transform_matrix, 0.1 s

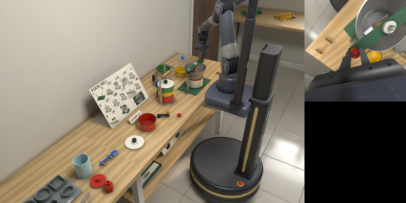R 385 -230 208, 0 0 -100, 37 93 0, 28. Base. Camera -469 1530 1182, 50 -64 -59, -81 -58 -5
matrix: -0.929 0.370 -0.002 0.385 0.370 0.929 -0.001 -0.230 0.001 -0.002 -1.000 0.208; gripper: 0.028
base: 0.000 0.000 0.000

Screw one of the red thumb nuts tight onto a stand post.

matrix: -0.926 0.378 -0.002 0.385 0.378 0.926 -0.001 -0.230 0.002 -0.002 -1.000 0.206; gripper: 0.043
